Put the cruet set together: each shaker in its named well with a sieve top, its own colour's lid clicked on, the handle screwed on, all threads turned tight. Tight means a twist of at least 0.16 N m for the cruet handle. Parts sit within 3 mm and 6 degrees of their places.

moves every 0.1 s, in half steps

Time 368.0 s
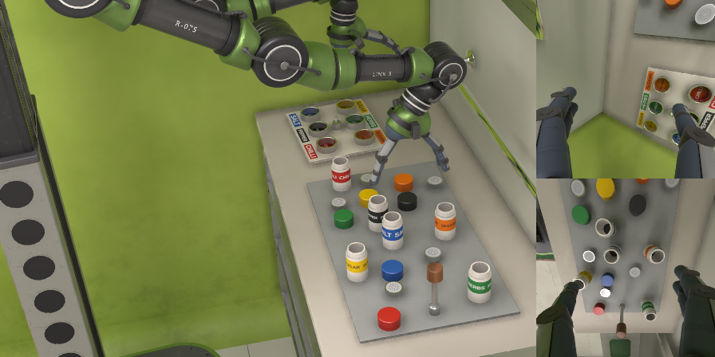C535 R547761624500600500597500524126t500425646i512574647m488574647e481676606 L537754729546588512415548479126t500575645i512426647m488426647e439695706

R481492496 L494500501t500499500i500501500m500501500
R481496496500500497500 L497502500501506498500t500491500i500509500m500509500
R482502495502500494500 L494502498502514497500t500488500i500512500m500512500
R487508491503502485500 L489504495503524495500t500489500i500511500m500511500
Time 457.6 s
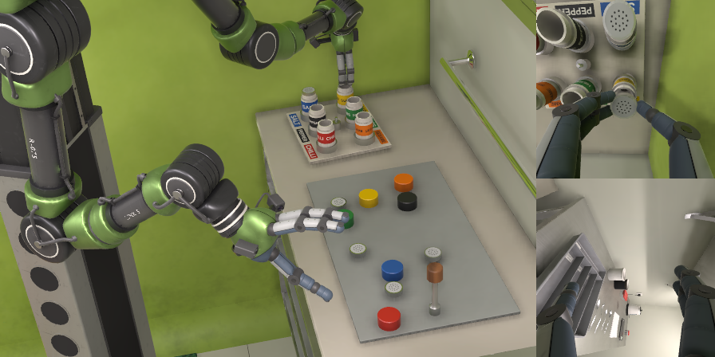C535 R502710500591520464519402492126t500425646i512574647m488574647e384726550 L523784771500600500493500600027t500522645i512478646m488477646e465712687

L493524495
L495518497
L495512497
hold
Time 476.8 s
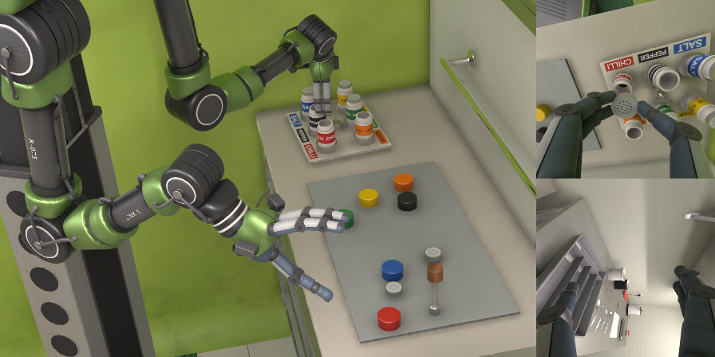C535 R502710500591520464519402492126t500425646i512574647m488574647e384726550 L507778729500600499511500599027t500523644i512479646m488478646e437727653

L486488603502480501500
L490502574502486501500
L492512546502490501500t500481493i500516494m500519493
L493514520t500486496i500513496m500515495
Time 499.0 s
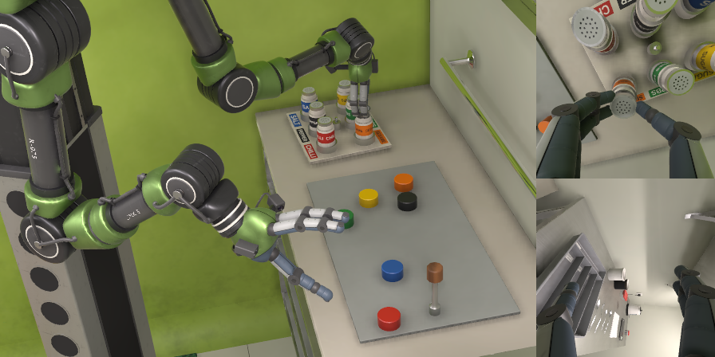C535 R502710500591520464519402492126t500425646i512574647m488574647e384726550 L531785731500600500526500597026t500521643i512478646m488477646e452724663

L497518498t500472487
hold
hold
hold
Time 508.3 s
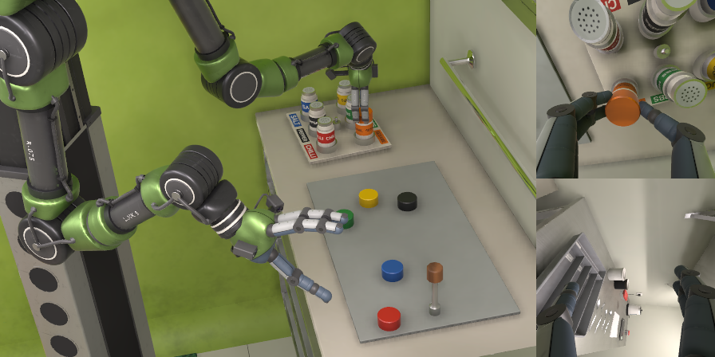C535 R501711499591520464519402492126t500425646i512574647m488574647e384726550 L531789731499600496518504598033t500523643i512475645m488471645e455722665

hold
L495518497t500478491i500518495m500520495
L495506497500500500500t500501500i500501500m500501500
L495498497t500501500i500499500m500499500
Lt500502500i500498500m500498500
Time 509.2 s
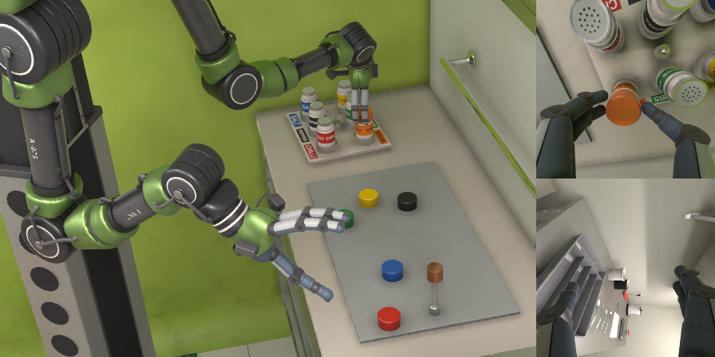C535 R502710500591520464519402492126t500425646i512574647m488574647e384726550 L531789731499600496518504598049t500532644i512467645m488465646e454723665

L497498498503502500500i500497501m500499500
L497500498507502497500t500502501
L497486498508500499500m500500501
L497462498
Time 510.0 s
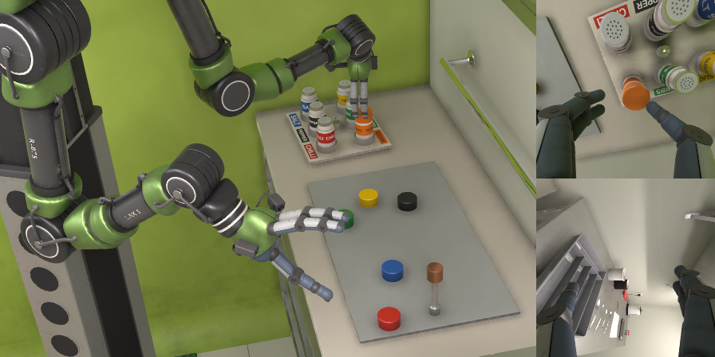C535 R502710500591520464519402492126t500425646i512574647m488574647e384726550 L530779724501600500520500598056t500537645i512464646m488464647e449725659

L491512364500516500500
L491524359500516500500
L491528359500518500500
L493530361497518500500
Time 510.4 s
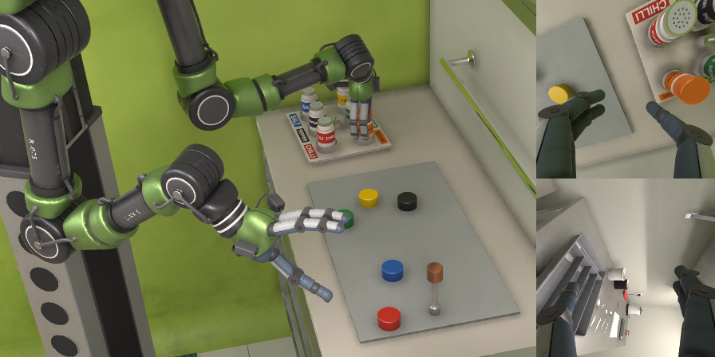C535 R502711500591520464519402492126t500425646i512574647m488574647e384726550 L529782701500600501529499596056t500537645i512464646m488464647e440727651

L492530362497516500500
L492530362498516499500
L490528368498514499500
L491528381500514500500
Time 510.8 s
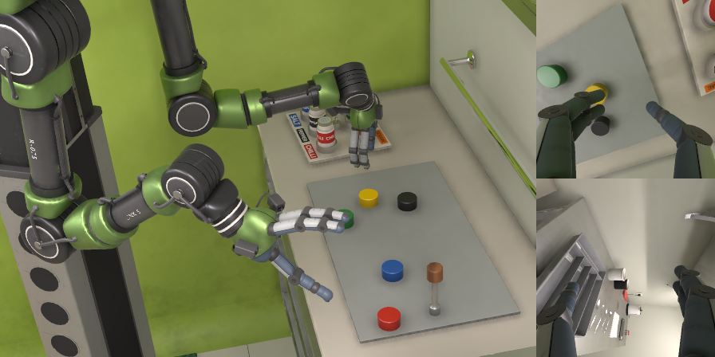C535 R502710500591520464519402492126t500425646i512574647m488574647e384726550 L528787678500600501538499592056t500537645i512464646m488464647e433727648

L494528408498512499500
L495532438
L497528466497504500500
L496518485
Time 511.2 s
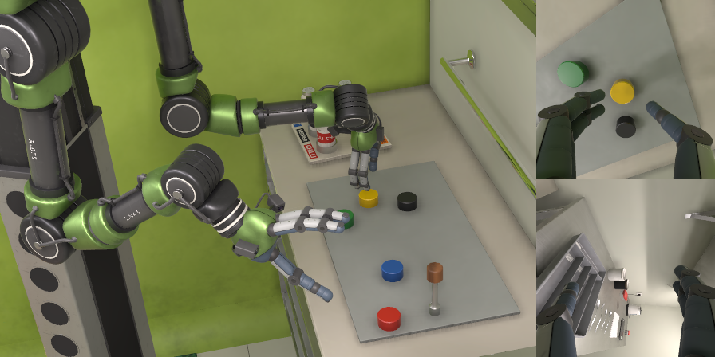C535 R502710500591520464519402492126t500425646i512574647m488574647e384726550 L528792666500600500543500590056t500537645i512464646m488464647e431727648

hold
L497502498
hold
hold
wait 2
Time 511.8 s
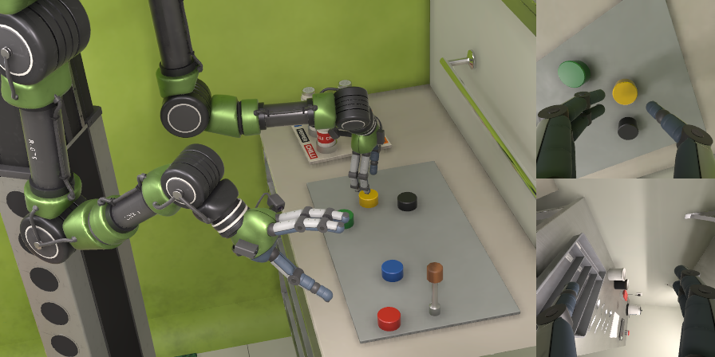C535 R502710500591520464519402492126t500425646i512574647m488574647e384726550 L528793665500600500543500590056t500537645i512464646m488464647e431727648

L498520499
L497538500
L496554499
L496554499t500496500i500504500m500505499
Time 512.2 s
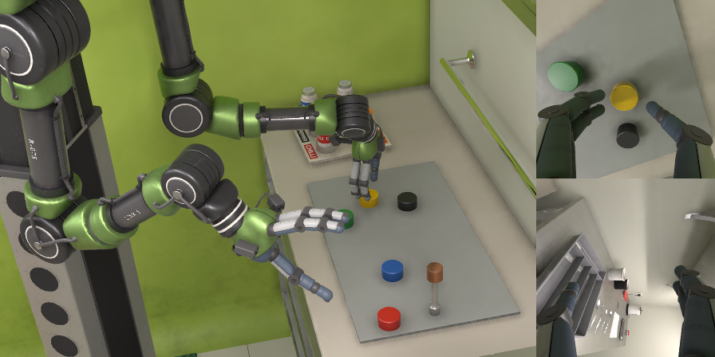C535 R502710500591520464519402492126t500425646i512574647m488574647e384726550 L528799666500600500543500590056t500537645i512464646m488464647e432727648

L497546498t500495500i500505500
L497534498t500495500m500505500
L497520498t500495500i500504500m500505500
L497510498t500495500i500504500m500504500
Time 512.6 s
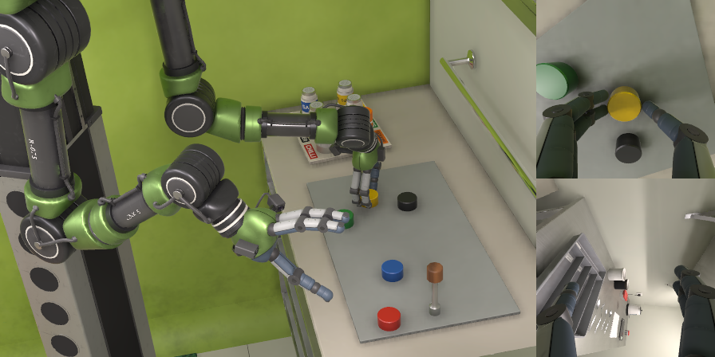C535 R502710500591520464519402492126t500425646i512574647m488574647e384726550 L528804665500600500543500590044t500531645i512469646m488470646e433727648

Lt500495500i500504500m500505500
Lt500495500i500504500m500505500
Lt500499500i500504500m500499500
Li500499500m500501500
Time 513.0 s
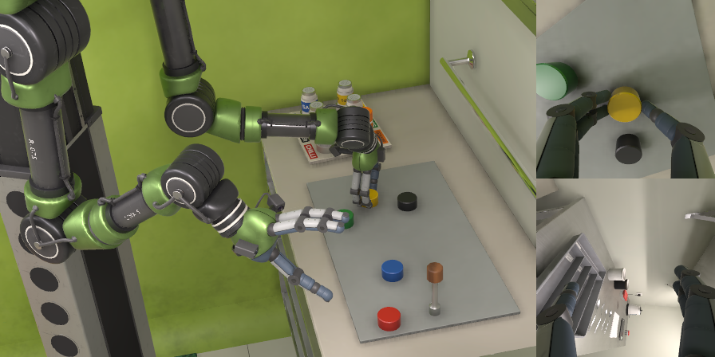C535 R502710500591520464519402492126t500425646i512574647m488574647e384726550 L528804665500600500543500590040t500529646i512472646m488472647e433727648

Lt500481494i500513497m500514496
L497496500t500465483i500526491m500528490
L496476502t500466483i500527490m500528489
L497452508i500528490m500529489
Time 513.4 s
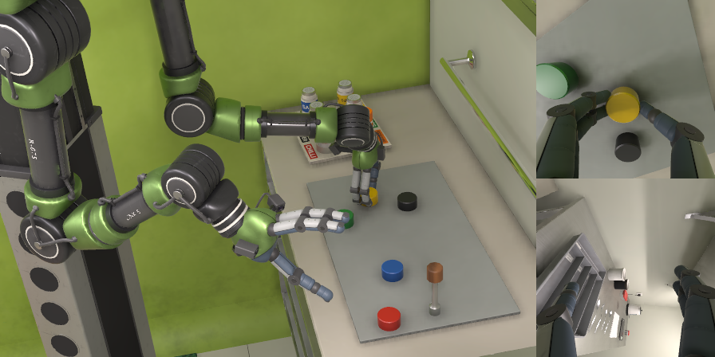C535 R502711500591520464519402492126t500425646i512574647m488574647e384726550 L528802666500600500543500590035t500524644i512472646m488472646e433727648

L497426529500498500500t500469486m500530489
L496414554500494500500
L496416583500492500500
L496430603499490502500
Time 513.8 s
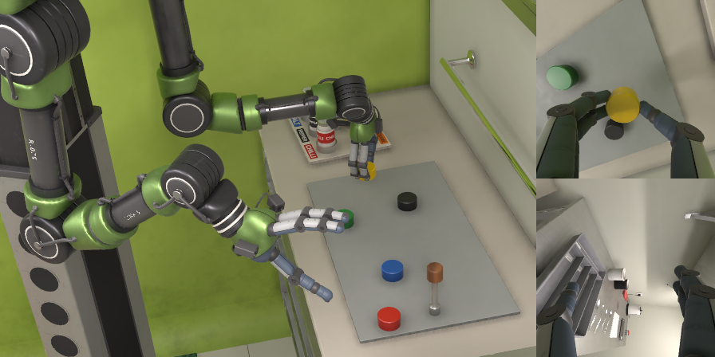C535 R502710500591520464519402492126t500425646i512574647m488574647e384726550 L528789675500600499540501592035t500524644i512473646m488472646e431727648

L498446618499488502500t500467484i500530488m500532488
L496460627500488500500
L497470630500488500500t500463480i500534486m500535485
L496476631500488500500t500460477i500537484m500538483
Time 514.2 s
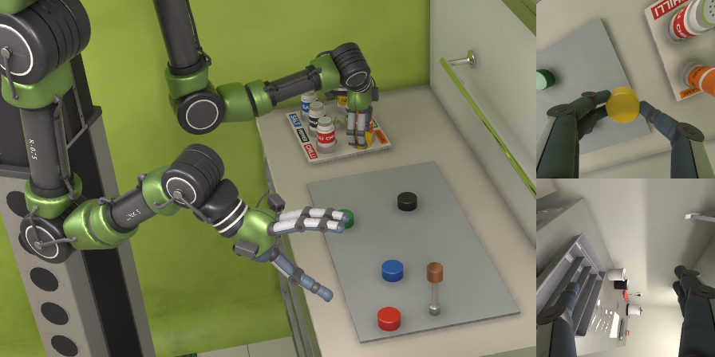C535 R502710500591520464519402492126t500425646i512574647m488574647e384726550 L528782697500600498534502594034t500524644i512473646m488472646e436727650

L496480631500486500500t500458475i500539482m500540481
L496480631500486500500
L496480631500488500500
L496480631500488500500
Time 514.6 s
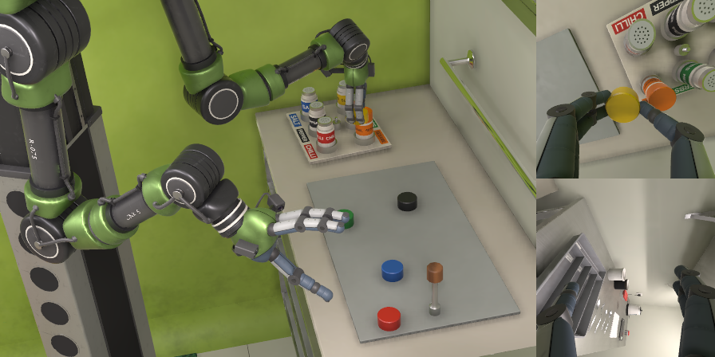C535 R502710500591520464519402492126t500425646i512574647m488574647e384726550 L528779719500600497527503596034t500524644i512473646m488473646e445726656

L496480631500488500500
L496480631502486501500
L496480631502488501500
L495480629500488500500
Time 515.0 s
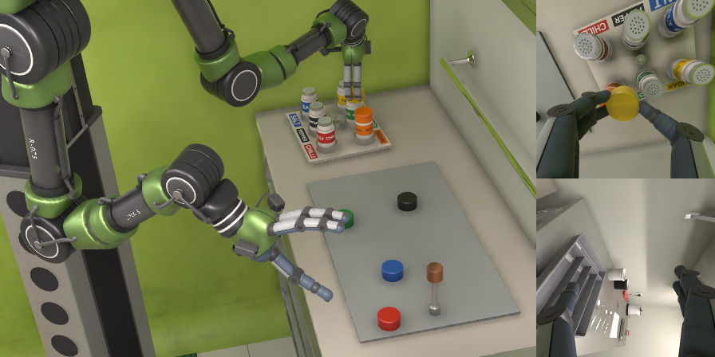C535 R502710500591520464519402492126t500425646i512574647m488574647e384726550 L528776741499600496519504598034t500524644i512473646m488473646e454722667

L495480629500488500500
L495480626500488500500
L496484614500488500500
L495490597501490498500
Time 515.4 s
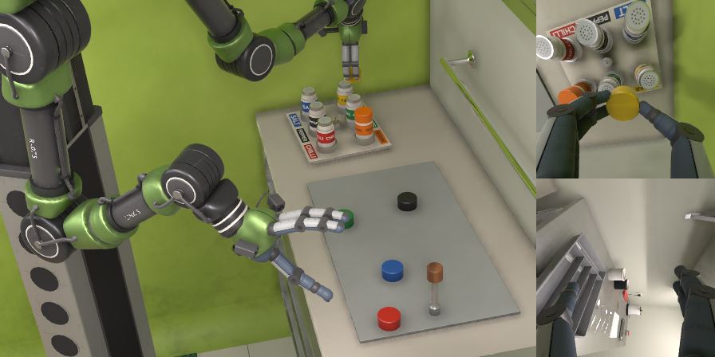C535 R502710500591520464519402492126t500425646i512574647m488574647e384726550 L528773762499600495513505599034t500524644i512473646m488473646e462716681

L494502567501492498500
L494512540
L493512517
Lt500459477
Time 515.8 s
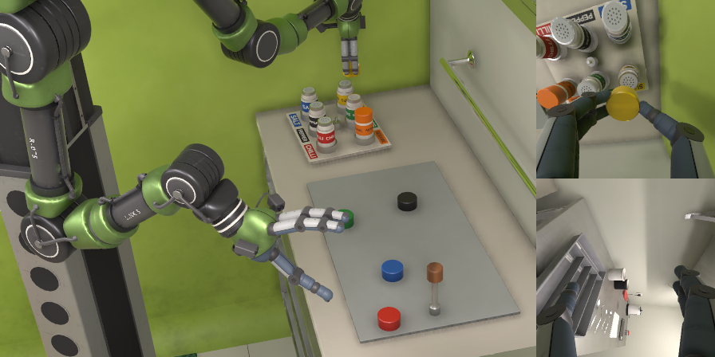C535 R502710500591520464519402492126t500425646i512574647m488574647e384726550 L527774770500600496510504599034t500524644i512473646m488473646e465712687

hold
hold
L497500498
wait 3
L482506502
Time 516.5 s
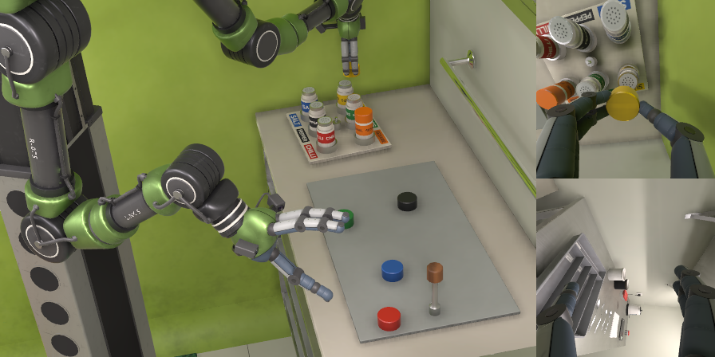C535 R502710500591520464519402492126t500425646i512574647m488574647e384726550 L528775770500600496510504599034t500524644i512473646m488473646e465711687

L468516507
L463524508
L469526505
L482524502
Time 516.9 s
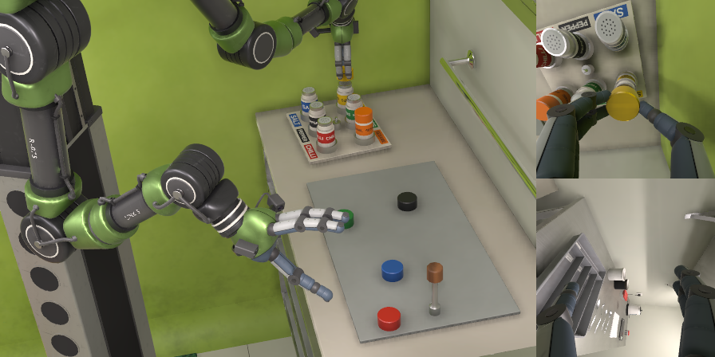C535 R502710500591520464519402492126t500425646i512574647m488574647e384726550 L523779771500600496510504599034t500524644i512473646m488473646e463712687

L491522499
L495520497
L495520497
L495520497
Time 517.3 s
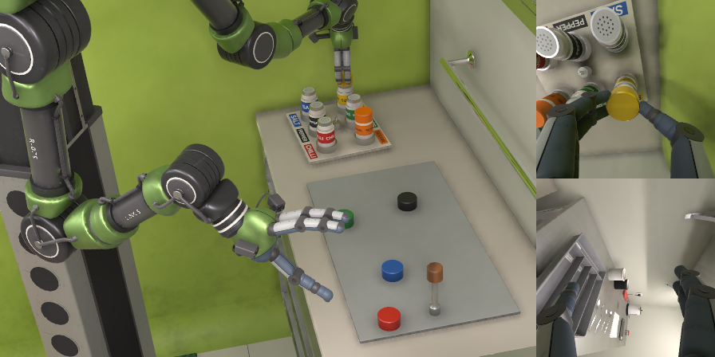C535 R502711500591520464519402492126t500425646i512574647m488574647e384726550 L523782771500600496510504599034t500524644i512473646m488473646e463712688

L494518498
hold
L497504498
L497500498
hold
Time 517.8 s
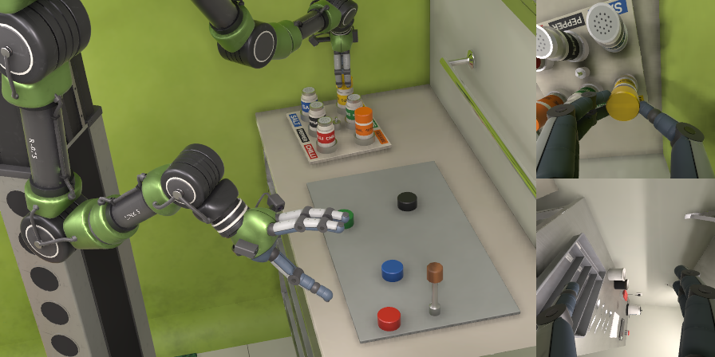C535 R502710500591520464519402492126t500425646i512574647m488574647e384726550 L523784771500600496510504599034t500524644i512473646m488473646e463712688

hold
hold
L495506497
L495512497
L495520497
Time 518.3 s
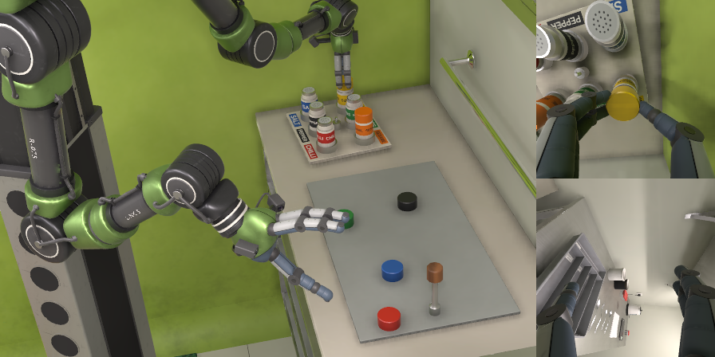C535 R502710500591520464519402492126t500425646i512574647m488574647e384726550 L523785771500600496510504599034t500524644i512473646m488473646e464712688

L495524497
L495524497
L493526495t500460478i500539481
hold
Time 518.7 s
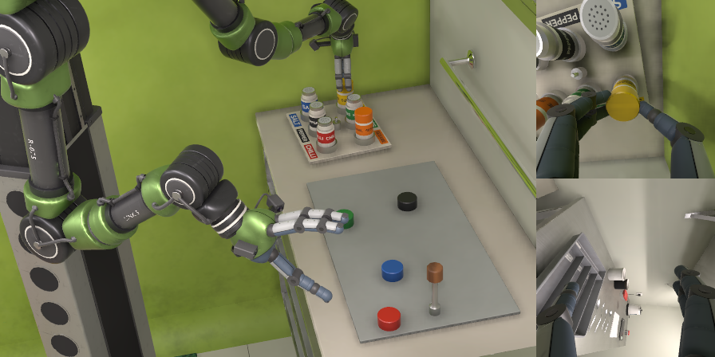C535 R502711499591520464519402492126t500425646i512574647m488574647e384726550 L523787771500600496510504599034t500524644i512473646m488473646e464711689

Lt500458474i500537484m500538483
hold
hold
L493510495t500477490i500521494m500521494
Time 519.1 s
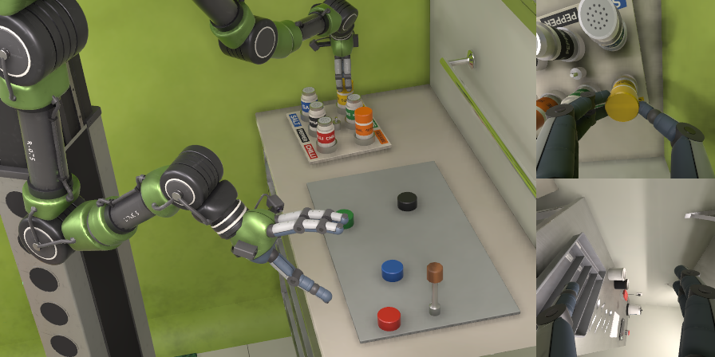C535 R502711499591520464519402492126t500425646i512574647m488574647e384726550 L523788772500600496510504599034t500523643i512472646m488472646e465710690

L492498494t500501500i500501500m500501500
L493496495502502501500t500502501i500500501m500500501
L493496495t500503501i500498500m500499500
Lt500503500i500498500m500498500
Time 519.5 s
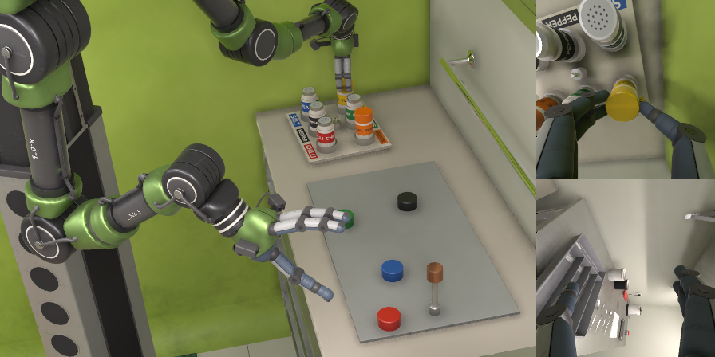C535 R502711500591520464519402492126t500425646i512574647m488574647e384726550 L523788772500600496511504599039t500526644i512470646m488470646e464712689

Lt500508501i500494500m500494500
Lt500510501i500493500m500493500
Lt500508501i500496500m500495500
L495498497503498500500t500504501m500498500
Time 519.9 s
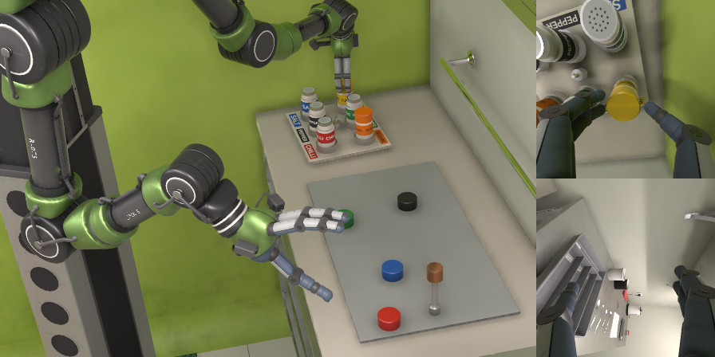C535 R502710500591520464519402492126t500425646i512574647m488574647e384726550 L522787771500600496511504599054t500535645i512464646m488464646e464712688

L495494497507498500500
L497474493
L500450483506500499500
L508434454503504500500
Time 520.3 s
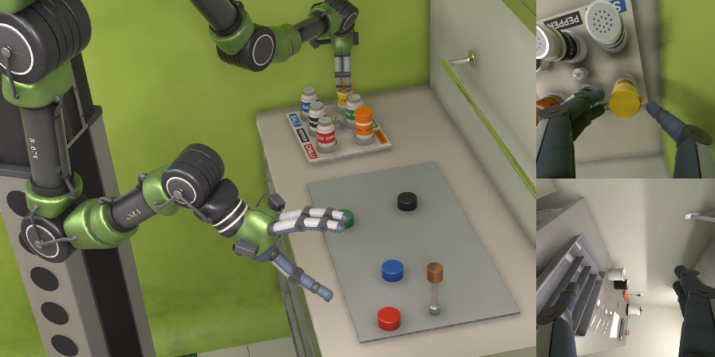C535 R502710500591520464519402492126t500425646i512574647m488574647e384726550 L523784771500600500511500599056t500537645i512464646m488464646e463713686

L516434418501508498500
L523454387500512500500
L528476370500514500500
L528500363500514500500
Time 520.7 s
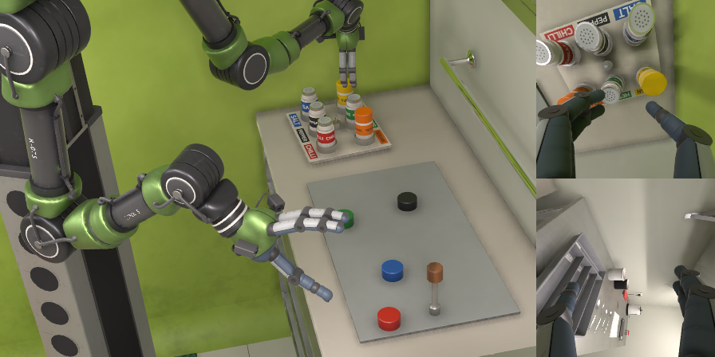C535 R502710500591520464519402492126t500425646i512574647m488574647e384726550 L527775755500600501516499599056t500537645i512464646m488464646e458719675

L529512361498514499500
L529520361498514499500
L529522361497516500500
L529524361497516500500
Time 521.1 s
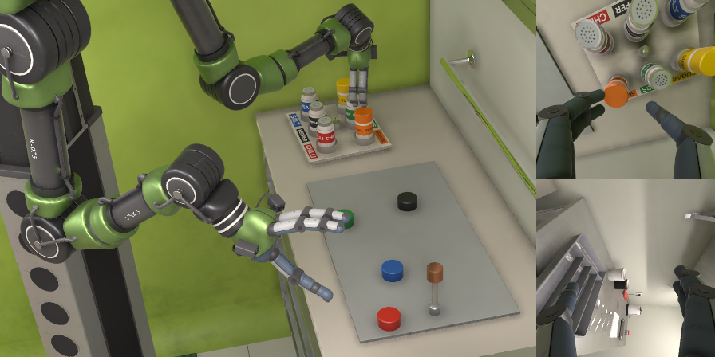C535 R502710500591520464519402492126t500425646i512574647m488574647e384726550 L532777732500600501525499597056t500537645i512464646m488464646e453723663

L529524361500516500500
L528522363500514500500
L529522361500514500500
L529522364498514499500
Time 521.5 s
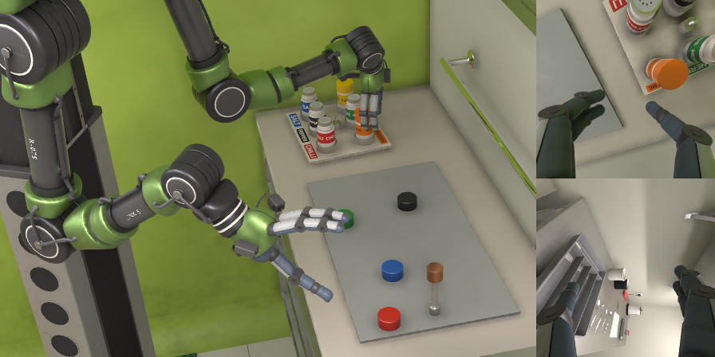C535 R502710500591520464519402492126t500425646i512574647m488574647e384726550 L537781709500600501533499594056t500537645i512464646m488464646e449725656

L529524361498516499500
L528524363498516499500
L529522361498516499500
L529522364498514499500
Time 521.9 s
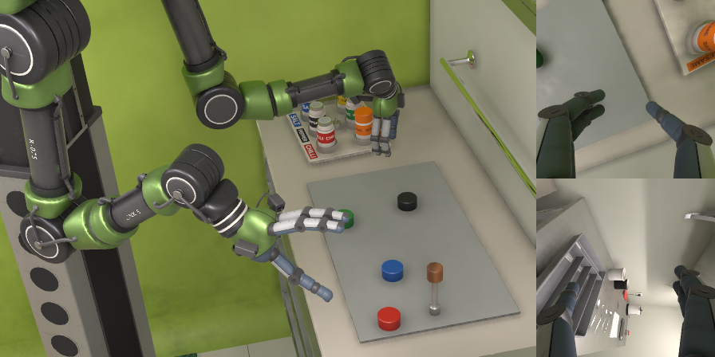C535 R502710500591520464519402492126t500425646i512574647m488574647e384726550 L543785686500600501541499591056t500537645i512464646m488464646e447726651

L528522366498514499500
L527522377500512500500
L521524393499512502500
L517526424
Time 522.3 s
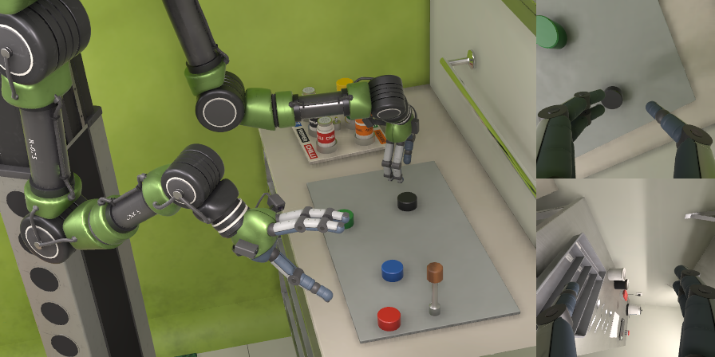C535 R502710500591520464519402492126t500425646i512574647m488574647e384726550 L548789665500600501548499588056t500537645i512464646m488464646e450725648

L507528451498506499500
L502522477
L497512490498502499500
hold
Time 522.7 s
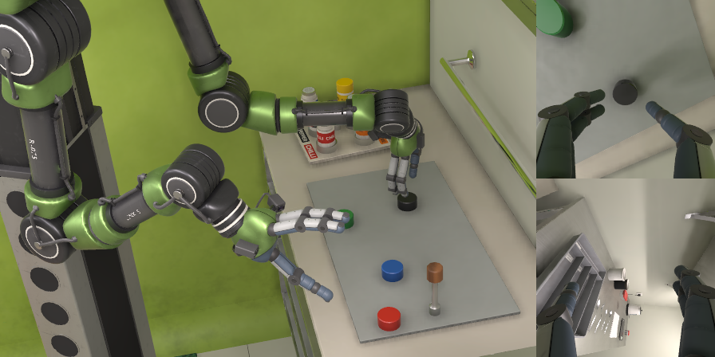C535 R502710500591520464519402492126t500425646i512574647m488574647e384726550 L549793659500600500550500586056t500537645i512464646m488464646e451725647

hold
hold
hold
hold
L500518500
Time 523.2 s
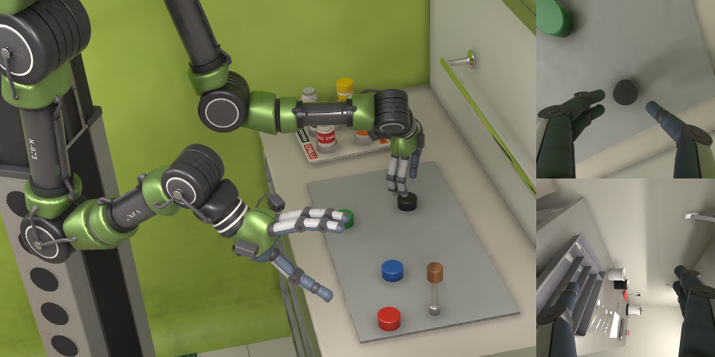C535 R502711500591520464519402492126t500425646i512574647m488574647e384726550 L549793659500600500550500586056t500537645i512464646m488464646e451725647

L499536502
L499552502
L497554500t500496500i500504500m500504500
L498546499t500495500i500505500m500505500
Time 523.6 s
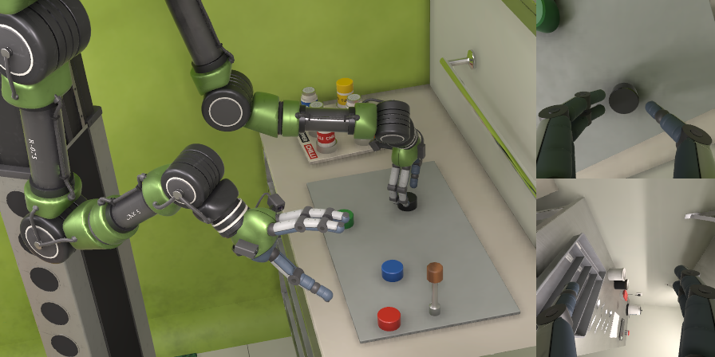C535 R502710500591520464519402492126t500425646i512574647m488574647e384726550 L550801659500600500550500586053t500535645i512465646m488465646e453725647

L496534499t500495500
L497520498t500495500i500505500m500505500
Lt500495500i500504500m500505500
Lt500495500i500504500m500505500
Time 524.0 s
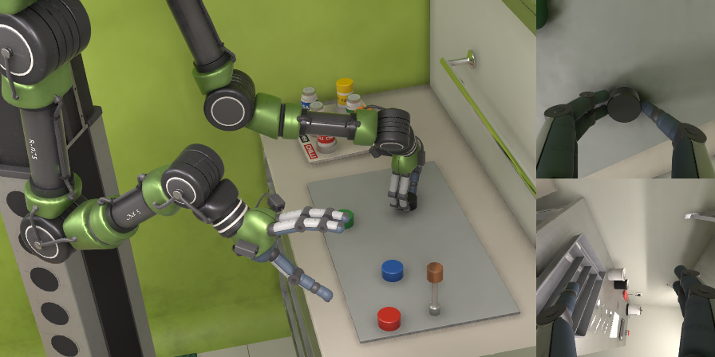C535 R502710500591520464519402492126t500425646i512574647m488574647e384726550 L549804659500600500550500586041t500529645i512471646m488471646e454724647

Lt500495500i500504500m500505500
Lt500501500i500504500m500499500
Lt500492498i500505499m500506499
Lt500473489i500519494m500521494
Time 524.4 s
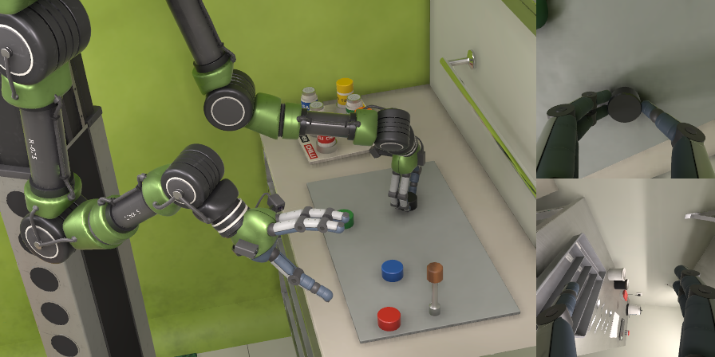C535 R502710500591520464519402492126t500425646i512574647m488574647e384726550 L549804659500600500550500586038t500528645i512473646m488472647e454724647

L496496502t500458478i500531488m500533487
L491480513500496500500t500465483i500528490m500529489
L481462531500492500500t500468485
L465452564500486500500
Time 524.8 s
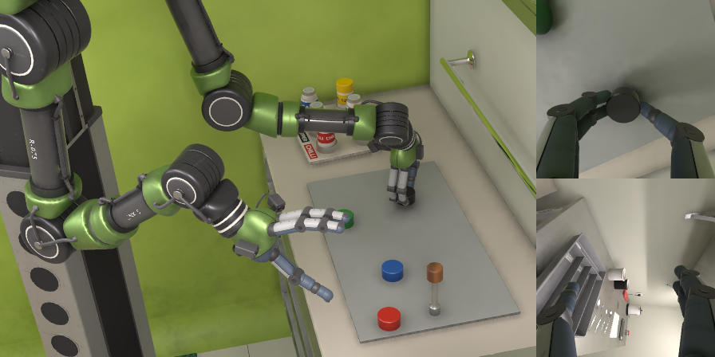C535 R502711500591520464519402492126t500425646i512574647m488574647e384726550 L548801662500600500548500588035t500525644i512473646m488472646e453725647

L449452594499482502500
L440454614499478502500
L435458620499476502500t500467484i500530489m500531488
L435458623500474500500t500465482i500531488m500533487
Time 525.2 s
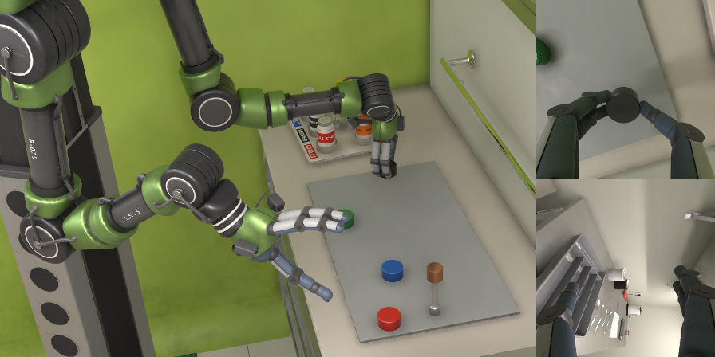C535 R502710500591520464519402492126t500425646i512574647m488574647e384726550 L539793681500600498537502593035t500525644i512473646m488472646e445726650

L437460622500474500500t500461478i500535485m500536484
L437458622500474500500t500458475i500538483m500539482
L437458622499474502500
L435458623499474502500
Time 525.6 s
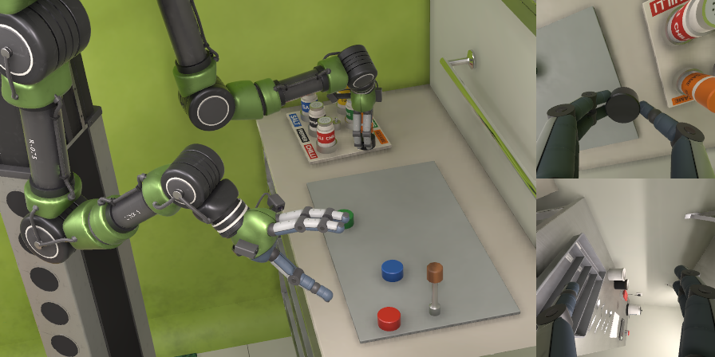C535 R502710500591520464519402492126t500425646i512574647m488574647e384726550 L529786702500600497522503597034t500524644i512473646m488472646e441726652

L435458623499474502500
L435458623500474500500
L437458622500474500500
L435458620500474500500
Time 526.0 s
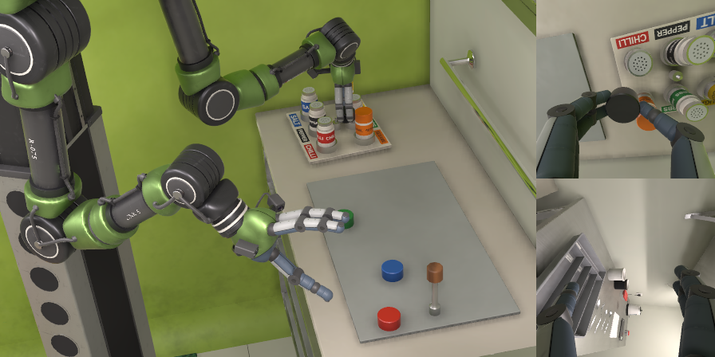C535 R502710500591520464519402492126t500425646i512574647m488574647e384726550 L519779723500600496507504600034t500524644i512473646m488472646e442726656

L436460619500476500500
L442464611502478501500
L448474595502480501500
L461490570502484501500
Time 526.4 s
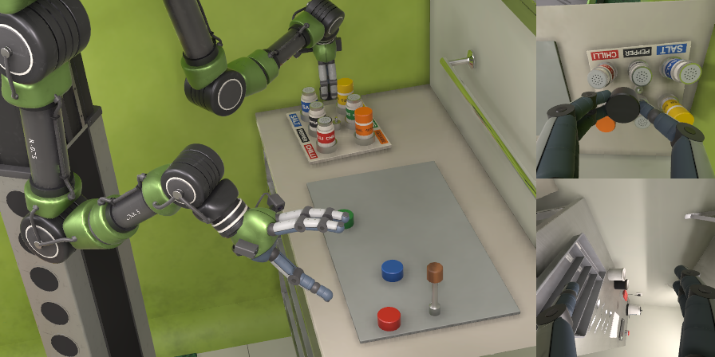C535 R502710500591520464519402492126t500425646i512574647m488574647e384726550 L510773741501600496494504600034t500524644i512473646m488472646e446725662

L473504545
L485510521
hold
hold
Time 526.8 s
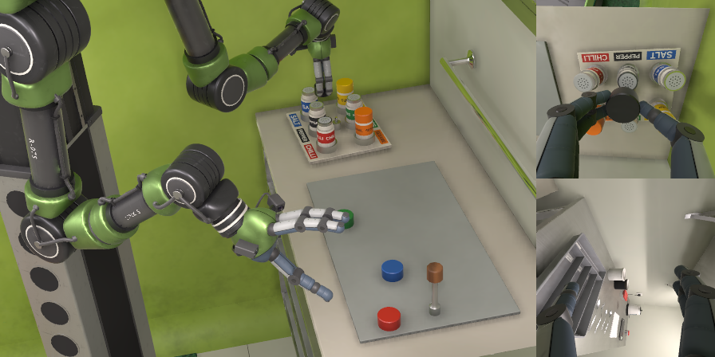C535 R502710500591520464519402492126t500425646i512574647m488574647e384726550 L507774745501600496492504600034t500524644i512473646m488472646e447724665

hold
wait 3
L483512500
L468524500t500459476i500538482m500540481
L464534499
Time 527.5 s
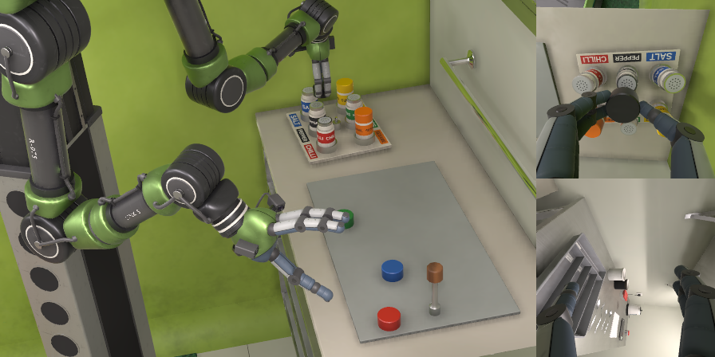C535 R502710500591520464519402492126t500425646i512574647m488574647e384726550 L506776746500600496492504600034t500524644i512473646m488472646e446725664

L471536499
L484532499
L491528499
L496524499
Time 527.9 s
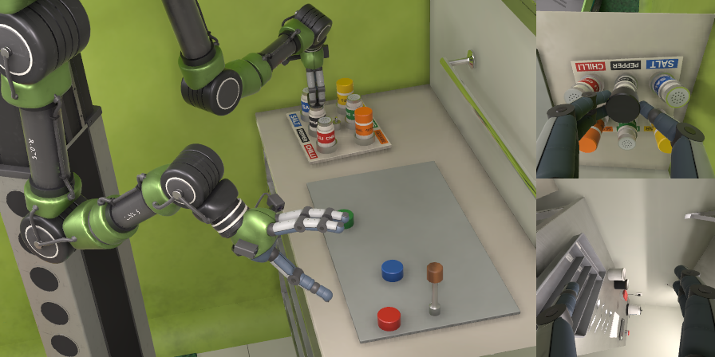C535 R502710500591520464519402492126t500425646i512574647m488574647e384726550 L502781746501600496492504600034t500524644i512473646m488472646e444725663

L496522499
L497520498
L497518498
hold
